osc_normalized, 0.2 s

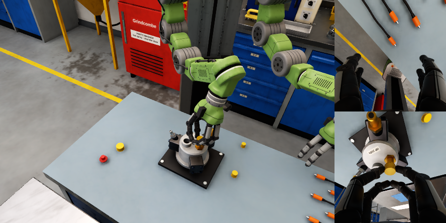R 562 -111 1056, 20 -28 -94, 82 58 0, 19, tips 18 -18 146, 18 18 146, -18 6 143, -18 -7 143. L 561 334 988, 0 0 -100, 34 -94 0, 126, tips 18 74 147, 18 -74 147, -18 -74 147, -18 74 147. Base. Camera 1096 -208 1684, -73 0 -69, -1 100 1

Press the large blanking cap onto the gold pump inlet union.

[-0.001, 0.000, -0.046, 0.000, 0.000, 0.000, 0.92, 0.000, 0.000, 0.000, 0.000, 0.000, 0.000, 0.000, 0.000, 0.000, 0.000, 0.000, 0.000, 0.000, 0.000, 0.000, 0.000, 0.000, 0.000, -1.00, 0.000, 0.000, 0.000, 0.000, 0.000, 0.000, 0.000, 0.000, 0.000, 0.000, 0.000, 0.000, 0.000, 0.000, 0.000]
